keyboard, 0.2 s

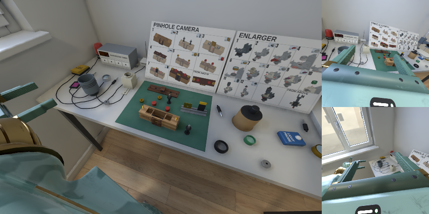R 68 -27 151, -78 7 62, 62 -6 78, 110. L -336 243 252, 58 7 81, 81 -2 -58, 110. Base. Head 32 50. Camera 472, 0 76 65, 100 0 0

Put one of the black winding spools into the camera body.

B -9 41 3.0
